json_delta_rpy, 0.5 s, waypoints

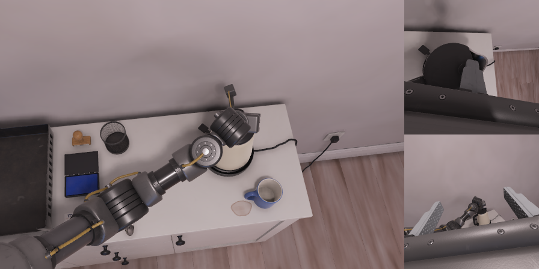R 402 67 1591, 31 95 -7, 95 -31 2, 110. L 624 676 1058, 35 47 -81, 93 -30 23, 0. Camera 402 236 2021, 9 38 -92, 99 -13 4

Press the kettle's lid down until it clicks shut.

{"right": {"position": {"x": 2.2, "y": 1.9, "z": -0.3}, "rotation": {"roll": -0.1, "pitch": 0.1, "yaw": 0.0}}, "left": {"position": {"x": -19.1, "y": 15.0, "z": 20.7}, "rotation": {"roll": -2.7, "pitch": -2.2, "yaw": 2.7}}}
